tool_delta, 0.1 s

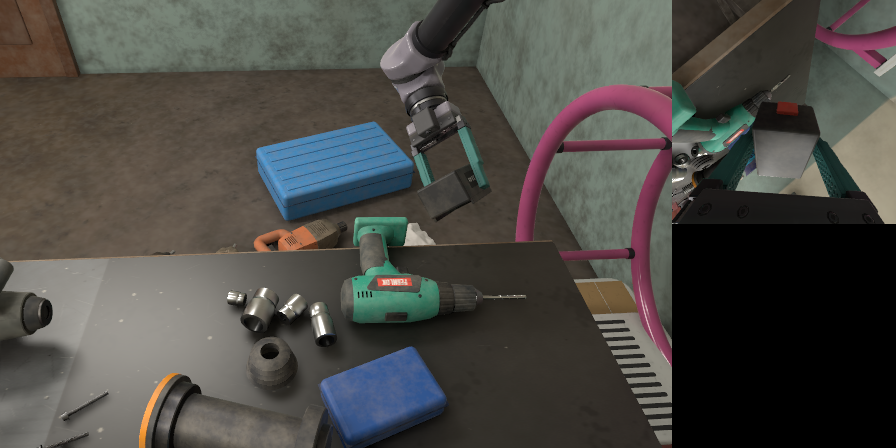R 194 500 620, 25 43 -87, 71 -69 -13, 68. Camera 1459, 1 68 74, 100 -1 0

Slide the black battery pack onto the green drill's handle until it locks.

R502491477499480522490
